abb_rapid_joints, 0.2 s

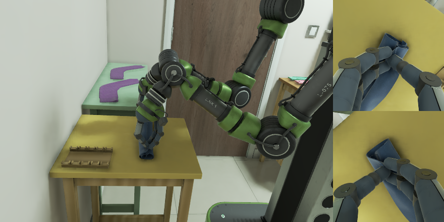R joints -18 15 105 -27 -89 -142, 570 -112 51, 0 0 -100, -89 45 0, 0, tips 0 -6 144, 12 2 147, -12 2 147. L joints -21 15 104 -28 -89 -141, 566 89 47, 0 0 -100, 91 42 0, 0, tips 0 7 146, 12 -4 147, -12 -3 147. Torso joints 528. Base. Camera 580 753 465, -9 -91 -41, -100 6 8
T_ROB_R: MoveAbsJ [-18.2,14.6,105.4,-26.9,-89.0,-142.3], vmax, fine, tool0;
T_ROB_R: g_MoveTo 0.0;
T_ROB_R: Set_thumb [0.0,-6.0,144.2];
T_ROB_R: Set_index [11.5,2.4,146.7];
T_ROB_R: Set_middle [-11.5,1.6,146.7];
T_ROB_L: MoveAbsJ [-21.2,14.7,104.4,-27.6,-88.7,-141.1], vmax, fine, tool0;
T_ROB_L: g_MoveTo 0.0;
T_ROB_L: Set_thumb [0.0,6.6,145.8];
T_ROB_L: Set_index [11.5,-4.0,146.7];
T_ROB_L: Set_middle [-11.5,-3.3,147.2];
Set_torso [528.2];
Set_base [0.0,0.0,0.0];

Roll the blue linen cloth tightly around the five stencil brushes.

T_ROB_R: MoveAbsJ [-18.3,12.6,107.2,-25.7,-88.5,-144.0], vmax, fine, tool0;
T_ROB_R: Set_thumb [0.0,23.6,124.4];
T_ROB_R: Set_index [11.5,-23.9,130.1];
T_ROB_R: Set_middle [-11.5,-23.9,130.7];
T_ROB_L: MoveAbsJ [-21.1,14.1,105.0,-27.1,-88.3,-141.9], vmax, fine, tool0;
T_ROB_L: Set_thumb [0.0,-26.7,122.6];
T_ROB_L: Set_index [11.5,21.3,131.4];
T_ROB_L: Set_middle [-11.5,23.9,130.7];
Set_base [0.1,0.0,0.0];
